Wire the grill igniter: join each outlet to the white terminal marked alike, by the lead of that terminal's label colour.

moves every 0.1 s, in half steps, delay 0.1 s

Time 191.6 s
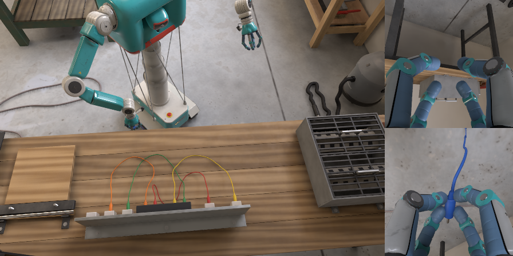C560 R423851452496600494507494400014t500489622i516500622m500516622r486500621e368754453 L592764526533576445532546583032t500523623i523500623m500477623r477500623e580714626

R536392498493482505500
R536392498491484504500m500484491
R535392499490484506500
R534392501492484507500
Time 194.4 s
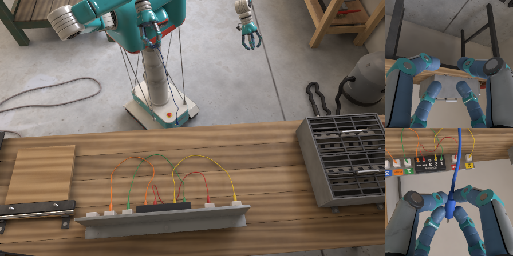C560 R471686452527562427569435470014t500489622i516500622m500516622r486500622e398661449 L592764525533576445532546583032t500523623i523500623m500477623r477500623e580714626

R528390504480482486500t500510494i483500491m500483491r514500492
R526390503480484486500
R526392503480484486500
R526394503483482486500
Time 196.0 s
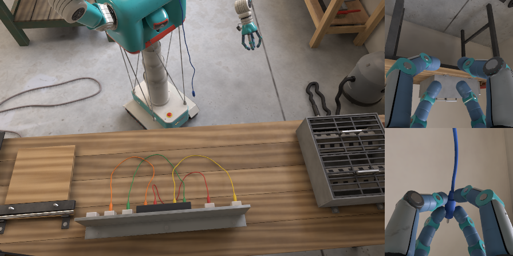C560 R489619453568517429544413522013t500489622i516500622m500516622r486500621e402649459 L592764526533577445532546583032t500523623i523500623m500477623r477500623e580714626

hold
Rr509500496
R497500501
hold
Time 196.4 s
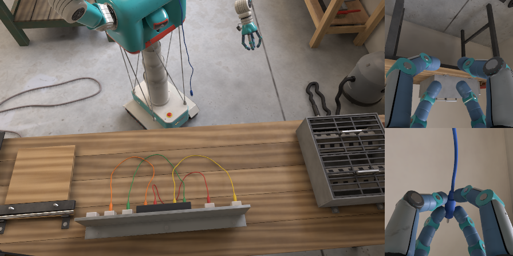C560 R489619453568517429544413522014t500489622i516500623m500516622r486500621e402649459 L592764526533577445532546583032t500523623i523500623m500477623r477500623e580714626

hold
hold
R498496503
hold
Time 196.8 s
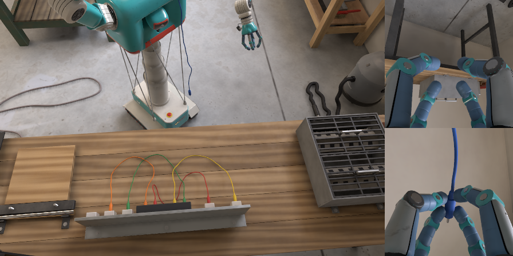C560 R489619453568517429544413522014t500489622i516500623m500516622r486500621e401650459 L592764526533577445532546583032t500523623i523500623m500477623r477500623e580714626

hold
hold
hold
B503500498
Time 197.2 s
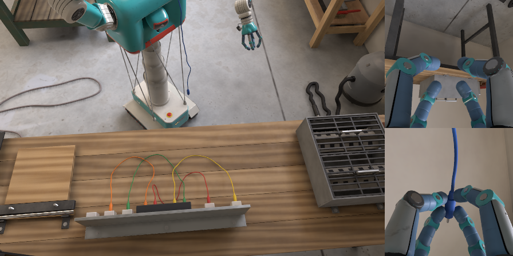C560 R489619453568517429544413522014t500489622i516500623m500516622r486500621e401649459 L592764526533577445532546583032t500523623i523500623m500477623r477500623e580714626

B512500493
B524500485
B534499478
R506502489 L504502493 B544499471
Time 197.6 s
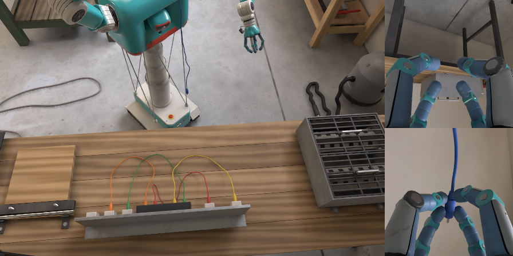C560 R491618448567517427544413521014t500489622i516500623m500516622r486500621e403649456 L595763517532576444534546582032t500523623i523500623m500477623r477500623e585714620

B552499468
B559498466
B564497464
B565496463
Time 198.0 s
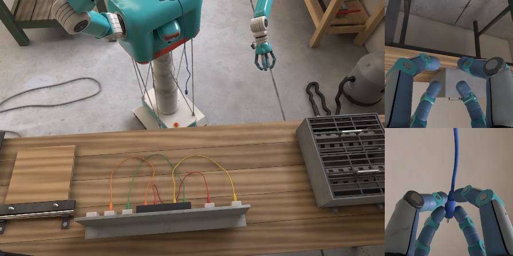C560 R494619426559517421546413516014t500489622i516500623m500516622r486500621e408649444 L606764484526576441543546578032t500523623i523500623m500477623r477500623e604714590

B564496466
B562495474
B557494480
B548494486
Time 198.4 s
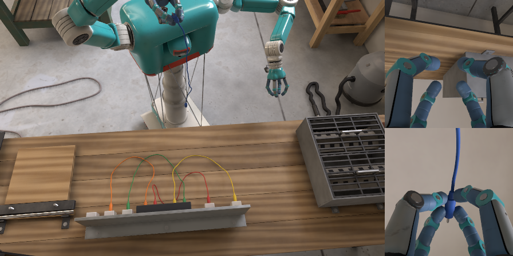C560 R494619400547517414548413509014t500489622i516500623m500516622r486500621e411649430 L613764443517577438553546571032t500523623i523500623m500477623r477500623e626714548

L499496506 B539493497
L498494508 B529493506
B517492512
hold
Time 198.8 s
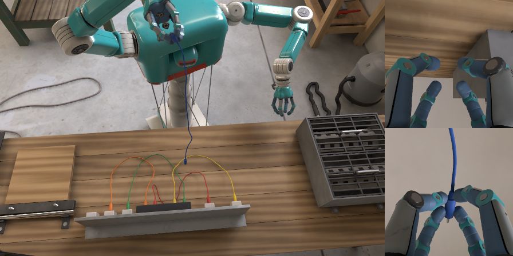C560 R494619385541517411549413506014t500489622i516500623m500516622r486500621e413649421 L615764420513577437558546568032t500523623i523500623m500477623r477500623e637714520

hold
R498496508
hold
hold
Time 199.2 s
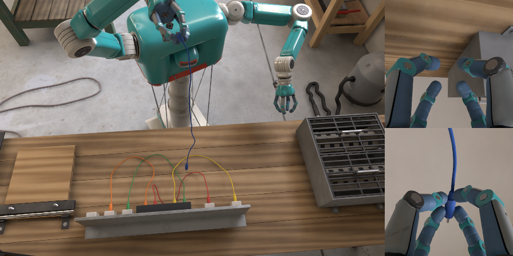C560 R498619386544517412548413508014t500489622i516500623m500516622r486500621e416649417 L618764424515576437556546569032t500523623i523500623m500477623r477500623e637714523

hold
hold
hold
hold
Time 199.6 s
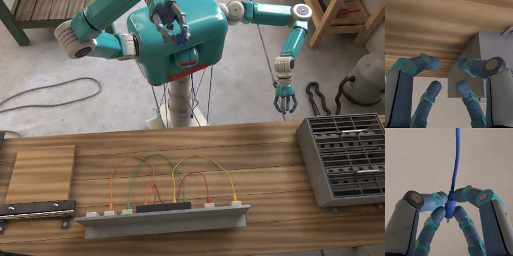C560 R498619385544517412548413508014t500489622i516500623m500516622r486500621e416650417 L618764424515576437555546569032t500523623i523500623m500477623r477500623e636714523

hold
B500500500
hold
R502498498
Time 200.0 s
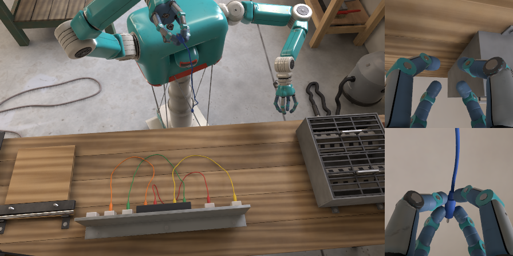C560 R498619385544517412548413508014t500489622i516500623m500516622r486500621e416650416 L618764423515576437555546569032t500523623i523500623m500477623r477500623e637714523

R510498502500498500500
R519496506500496498500
R536498502502494498500
R551500499502492498500
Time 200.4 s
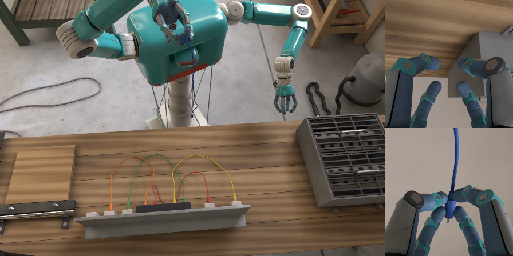C560 R501619385546517413548412508014t500489622i516500623m500516622r486500621e418649416 L618764424515576437555546569032t500523623i523500623m500477623r477500623e637714523

R564498500502490498500
R569498503502490498500
R573498502502490498500
R574500500503490497500
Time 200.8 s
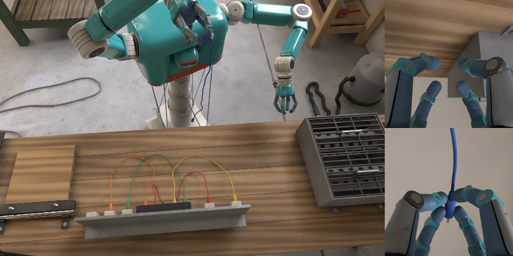C560 R516619385552519417546412509014t500489622i516500623m500516622r486500621e427648415 L618764424515576437555546570032t500523623i523500623m500477623r477500623e636714523

R574500500503488497500
R571498501505488497500
R571496501505488497500
R571498501502488498500
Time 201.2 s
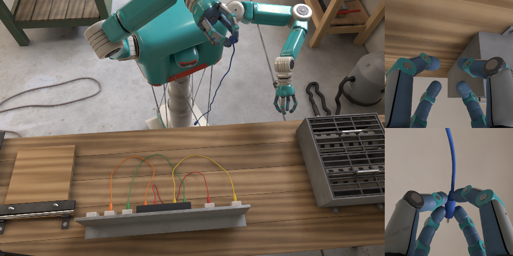C560 R532619385560520422544411510014t500489622i516500623m500516622r486500621e439648415 L618764424515577437555546570032t500523623i523500623m500477623r477500623e636714523

R571500501502490498500
R571500501503490497500
R573498502503488497500
R572498499503488497500
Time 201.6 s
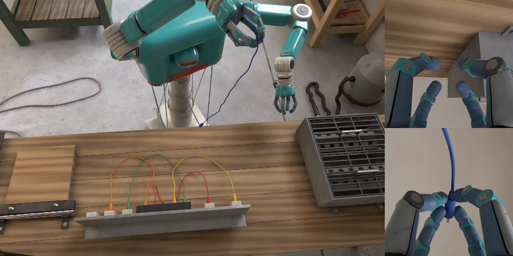C560 R549620385566521428541410512014t500489622i516500623m500516622r486500621e452649417 L618764424515577437555546570032t500523623i523500623m500477623r477500623e636714523

R572498499503488497500
R573498502503488497500
R573498502503490497500
R569500503502490498500
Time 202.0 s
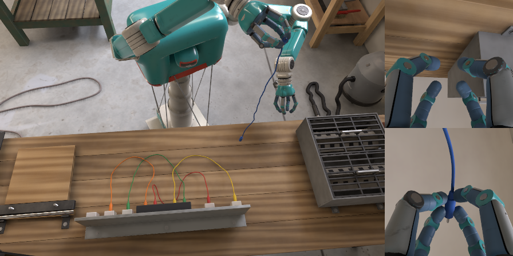C560 R565620385573522435539409513014t500489622i516500623m500516622r486500621e466651421 L618764424515577437555546570032t500523623i523500623m500477623r477500623e636714523

R561506501502490498500
R547514500502492498500
R531526501
R515534499500498498500
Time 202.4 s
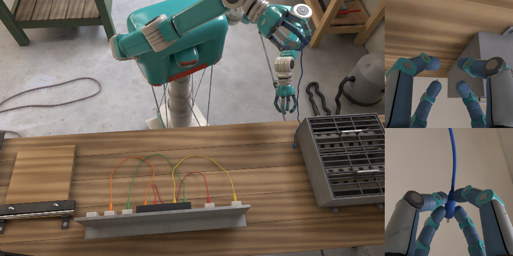C560 R578623385577522440537408513014t500489622i516500623m500516622r486500621e480655430 L618764424515577437555546570032t500523623i523500623m500477623r477500623e636714523

R502540498
R492544500
R483546502502502502500
R475544503503504503500
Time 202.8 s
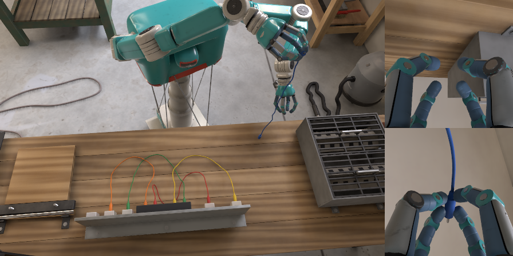C560 R578633385577522440537408513014t500489622i516500623m500516622r486500621e476658422 L618764424515577437555546569032t500523623i523500623m500477623r477500623e636714523

R469542501503504503500
R461542500505506505500
R457540499505508507500r510500495
R459536501505508507500
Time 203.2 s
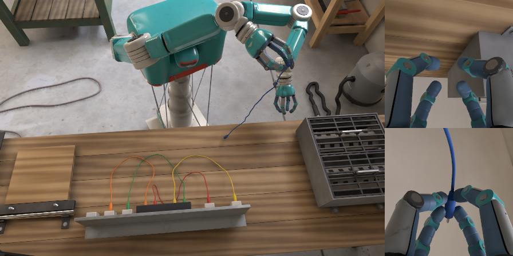C560 R571643384574526438540409509014t500489622i516500623m500516622r486500621e467659414 L618764424515577437555546569032t500523623i523500623m500477623r477500623e636714523

R463532502505506505500
R469526501503504505500
R478518499503504503500
R485510501
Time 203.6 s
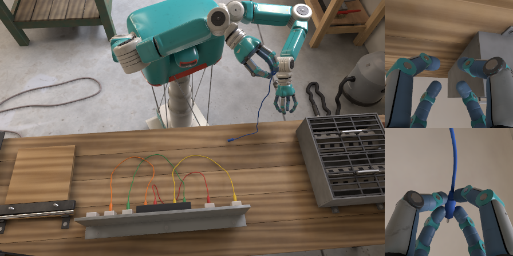C560 R563650384570531436544410505014t500489622i516500623m500516622r486500621e459659409 L618764424515577437555546570032t500523623i523500623m500477623r477500623e636714523

hold
R498498502500500502500
hold
hold
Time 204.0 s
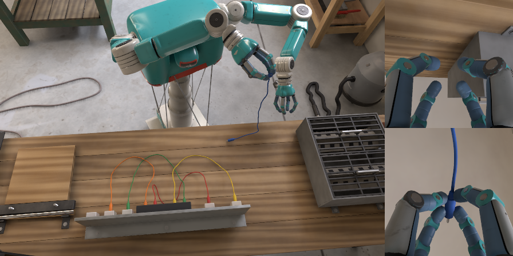C560 R562652383569532435544410504014t500489622i516500623m500516622r486500621e458659409 L618764424515577437555546570032t500523623i523500623m500477623r477500623e636714523

R499496504
hold
R499494504
R499494504
hold
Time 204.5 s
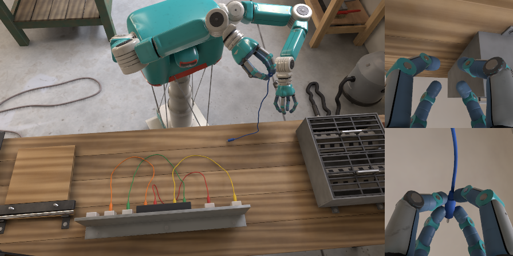C560 R562651384569532435544411504014t500489622i516500623m500516622r486500621e458659409 L618764424515577437555546570032t500523623i523500623m500477623r477500623e636714523

hold
R488496499502504500500
R472496496503508503500
R451494491505512507500
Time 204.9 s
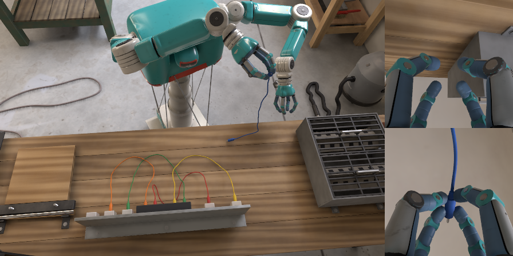C560 R561651384568532435545411503014t500489622i516500623m500516622r486500621e457659409 L618764424515577437555546570032t500523623i523500623m500477623r477500623e636714523

R431494487506516510500
R414492483508520512500
R402492478509524514500
R398494479511526515500t500507496i487500494m500488494r511500494
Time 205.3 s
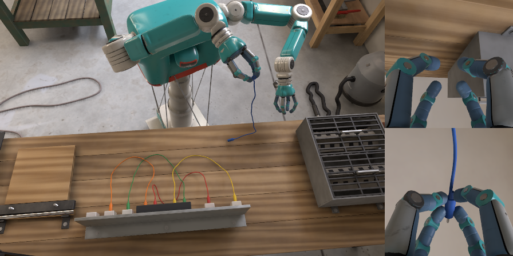C560 R547651380558539429550414493014t500489622i516500623m500516622r486500621e450656409 L618764424515577437555546569032t500523623i523500623m500477623r477500623e636714523

R398498481513526515500t500508496i485500493m500486493r513500493
R399500486513528513500t500510495i484500492m500484492r514500492
R398502488515530514500t500508496i485500493m500486493r512500493
R400508488515530514500t500510494i483500491m500484491r513500493
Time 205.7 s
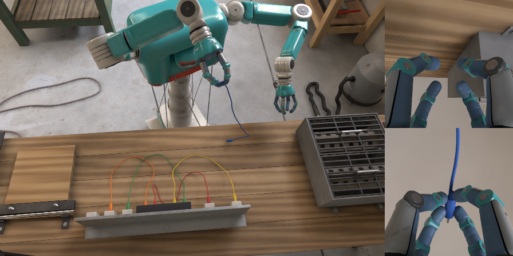C560 R524651376538551423556421475013t500489622i516500623m500516622r486500621e439654409 L618764424515577437555546569032t500523623i523500623m500477623r477500623e636714523

R404516489516528512500i482500491m500483491r514500493
R408530490518528510500t500507496i488500494m500488494r509500496
R412542491519528508500
R416552492519528506500e448506503
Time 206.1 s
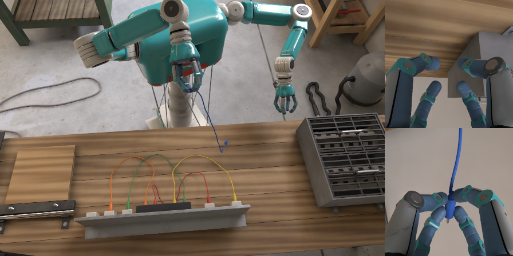C560 R503656373517563424554430453013t500489622i516500623m500516622r486500621e429654409 L618764424515577437555546569032t500523623i523500623m500477623r477500623e636714523

R418558492520528504500t500507497e445506506
R420560492520526504500t500507496i487500493m500487494r510500495e445506508
R422564491520526504500t500507497i487500494m500488495r509500496e450512505
R422566491518526504500
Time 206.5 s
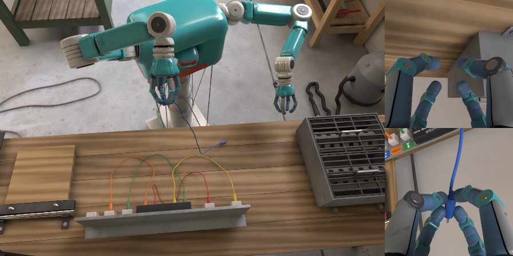C560 R484669371499574433545440434014t500489622i516500623m500516622r486500621e417655410 L618764424515577437555546569032t500523623i523500623m500477623r477500623e636714523

R424568493518526502500m500488494
R425570496518526500500m500488494
R428572501518526500500t500506497i489500495m500489495r508500496
R434574504517526498500i490500496m500491496r507500497
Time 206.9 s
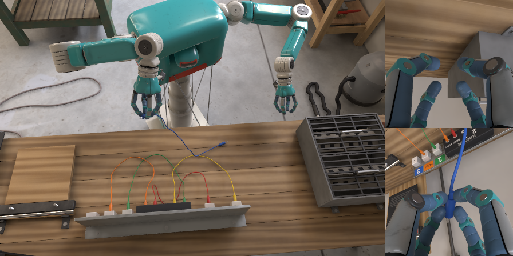C560 R467685369486582445531451419014t500489622i516500623m500516623r486500622e406661410 L618764424515577437555546570032t500523623i523500623m500477623r477500623e636714523

R435578506518524494500t500505497i491500496r506500497
R437580507516524493500t500504498m500492497r505500498e446534511
R437582507516524493500i492500497e450532513
R439582509516524493500e451534516
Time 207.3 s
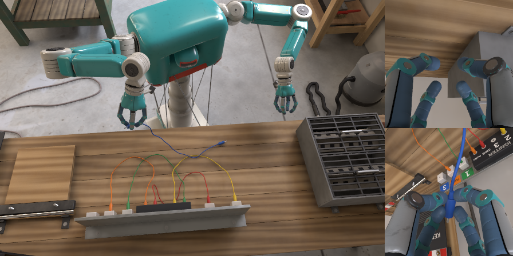C560 R453702370480589459514461409014t500488622i516500623m500516623r486500622e395669411 L618764424515577437555546569032t500523623i523500623m500477623r477500623e636714523

R437582509516524493500r505500498
R437582507516524493500t500504498m500493497r504500498
R439582509514524493500i493500497
R440584511512524490500t500503498m500494497
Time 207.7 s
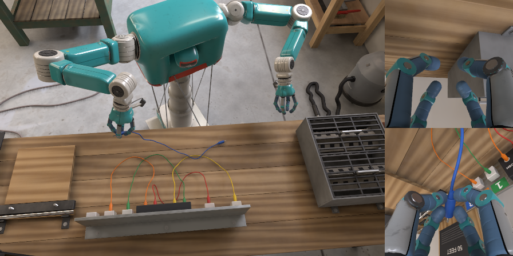C560 R439721372479594474495472404014t500488623i516500623m500516623r486500622e385677415 L618764424515577437555546570032t500523623i523500623m500477623r477500623e636714523

R442584514512522490500i494500497r503500498
R443584516511522488500t500503499r503500499
R445586517509522488500t500505498i492500496m500492496r505500498
R445586517509522488500t500507497i488500495m500489495r509500496
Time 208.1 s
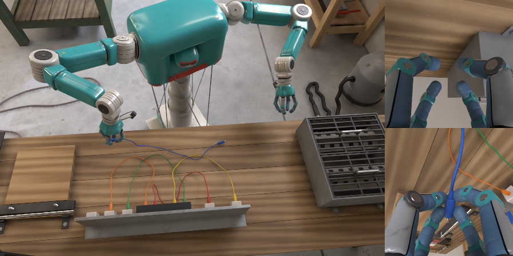C560 R427740375483598486476482404015t500488622i516500623m500516623r485500622e375684421 L618764424515577437555546569032t500523623i523500623m500477623r477500623e636714523

R447586517506522489500
R447588517506522489500t500506497i489500495r508500496
R447588519507520487500t500505498i491500496m500491496r506500498
R449584517505520487500t500504498i492500496m500492497r505500498
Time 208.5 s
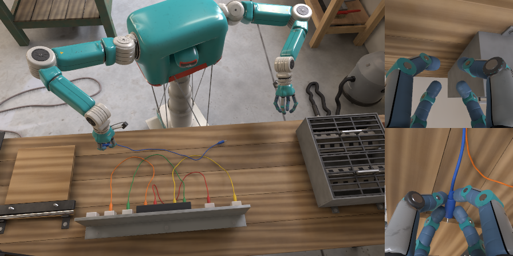C560 R416760379490599495459491409014t500489623i516500623m500516623r486500622e369688428 L618764424515577437555546569032t500523623i523500623m500477623r477500623e636714523

R451582516505518489500t500503498i493500497m500493497r504500498
R460574514504514493500i494500498m500494498r503500499
R469562512501512494500t500502499i495500498m500495498
R480546508501508496500t500503499i494500498m500494498
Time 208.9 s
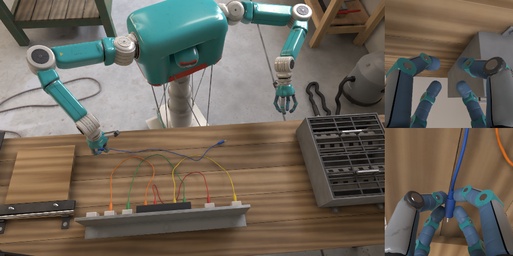C560 R406779383498600500447499415015t500488623i516500623m500516623r486500622e367690431 L618764424515576437555546569032t500523623i523500623m500477623r477500623e636714523

R489530504i493500497m500493497r505500498
R496518501t500504498r504500498
R500508500t500503498i494500497m500494497r503500498
R500502502t500503499m500495498
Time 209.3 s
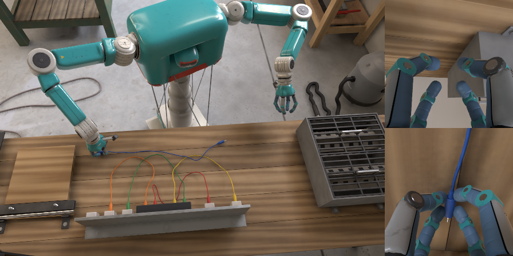C560 R403787383500600500444500417015t500488623i516500623m500516623r485500622e367691430 L618764424515577437555546569032t500523623i523500623m500477623r477500623e636714523

Rr503500499
Ri493500497m500494497r504500498
Rt500504498m500493497r505500498
Rt500503499i494500498m499494498r503500499
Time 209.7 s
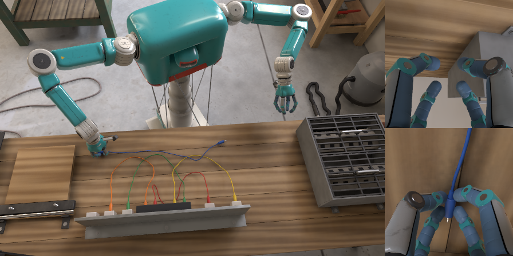C560 R403788383499600500444500417015t500488623i516500623m500516623r485500622e368691429 L618764424515577437555546569032t500523623i523500623m500477623r477500623e636714523

Rt500503498i495500498m499495498
R500498500
R500498498t500502499m499495498
Ri496500498m499496498r502500499
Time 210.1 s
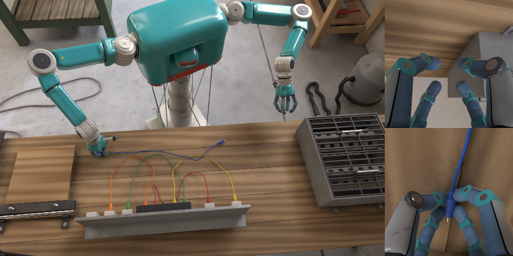C560 R403787383499600500444500417015t500488623i516500623m500516623r485500622e368691429 L618764424515577437555546569032t500523623i523500623m500477623r477500623e636714523

R500498500t500503499i494500498m499495498r503500499
Rm499495498
Rm499494498
Rt500501499i497500499m500497499r502500499
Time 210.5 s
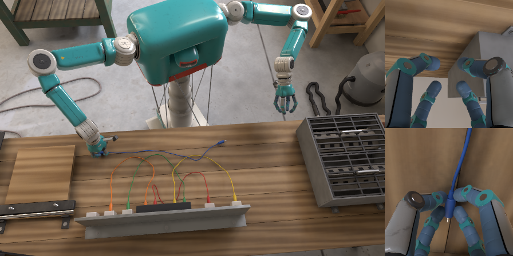C560 R403788383499600500444500417015t500488623i516500623m500517623r485500622e368691429 L618764424515577437555546569032t500523623i523500623m500477623r477500623e636714523

R500500500t500499500i500500499m500500499r500500499
R500502502i501500500m500501500r499500500
R500500502t500497500i503500500m500503500r497500500
Rt500496500i504500500m500504500r496500500
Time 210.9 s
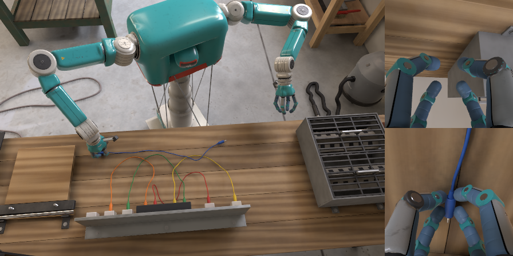C560 R403788383499600500444500417017t500487623i517500623m500518623r484500622e368691429 L618764424515577437555546569032t500523623i523500623m500477623r477500623e636714523

Rt500491500i507500500m500506500r493500500
Rt500492500i505500500r493500501
Ri503500500m500503500r496500501
Rm500501500
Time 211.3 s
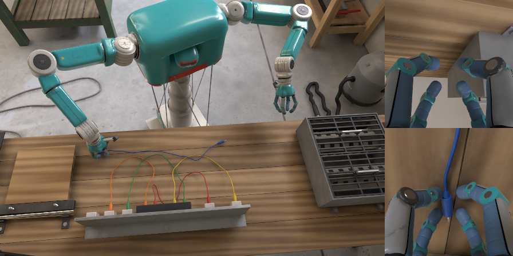C560 R403788383499600500444500417030t500480623i522500623m500523623r479500622e368691429 L618764424515577437555546569032t500523623i523500623m500477623r477500623e636714523

Rt500499500
hold
R500496500
R500492500
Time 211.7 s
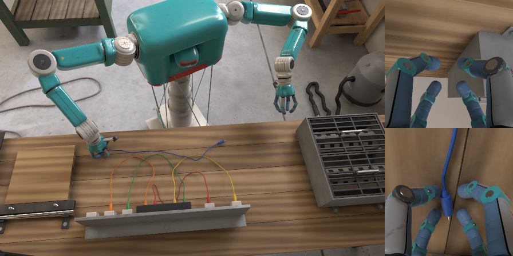C560 R403788383499600500444500417033t500477623i523500623m500524623r477500623e368691429 L618764424515577437555546569032t500523623i523500623m500477623r477500623e636714523

R500486502
R500478502
R498468500
R500458492500498502500
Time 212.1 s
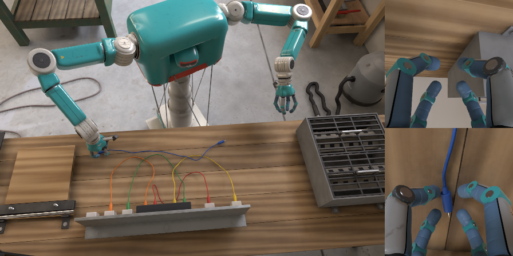C560 R403786383499600500444500417033t500477623i523500623m500524623r477500623e367691430 L618764424515577437555546569032t500523623i523500623m500477623r477500623e636714523

R501448486499494506500
R503440478498490510500
R504438474497490512500
R503444476497490512500
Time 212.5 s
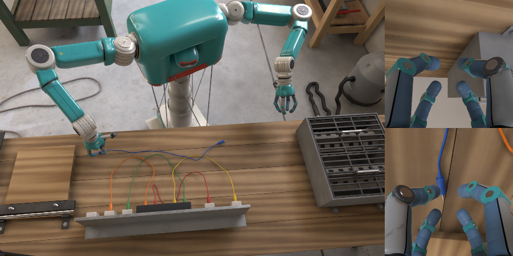C560 R403775380495600499447497415033t500477623i523500623m500524623r477500623e367689432 L618764424515576437555546569032t500523623i523500623m500477623r477500623e636714523

R502460482498492510500
R500476490
R501490496
R500496500
